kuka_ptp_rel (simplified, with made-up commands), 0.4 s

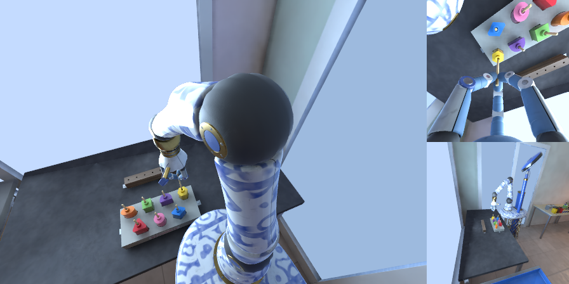R joints -24 5 -10 129 1 46 -12, 375 77 221, 0 0 -100, 91 41 0, 0, tips 0 -10 147, 7 4 146, -6 4 146. Torso joints 580. Base. Camera 10 116 802, 59 -30 -75, -45 -89 0

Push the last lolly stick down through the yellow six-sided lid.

PTP_REL {A1 0.27, A2 2.00, A3 -0.01, A4 -1.08, A5 0.32, A6 0.51, A7 -0.49}
GRIP(0.0)
